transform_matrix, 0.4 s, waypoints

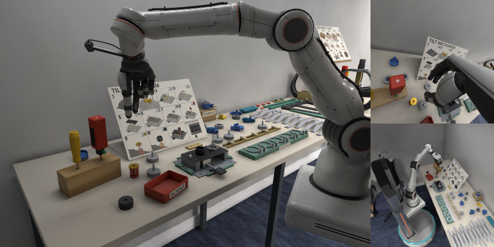R 708 225 241, 4 4 -100, 54 -84 -1, 40, tips 21 36 176, 33 98 178, 9 98 178, -14 57 93, -30 55 84. Base. Camera 121 881 476, 47 -83 -31, -87 -50 1
matrix: 0.844 0.536 0.038 0.708 0.534 -0.844 0.040 0.225 0.054 -0.014 -0.998 0.241; gripper: 0.040; thumb: 0.021 0.036 0.176; index: 0.033 0.098 0.178; middle: 0.009 0.098 0.178; ring: -0.014 0.057 0.093; little: -0.030 0.055 0.084
base: 0.000 0.000 0.000

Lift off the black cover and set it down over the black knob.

matrix: 0.999 0.049 0.020 0.644 0.049 -0.999 0.010 0.157 0.020 -0.009 -1.000 0.191; gripper: 0.044; thumb: 0.021 0.033 0.176; index: 0.033 0.099 0.178; middle: 0.009 0.099 0.178; ring: -0.014 0.057 0.094; little: -0.030 0.056 0.085
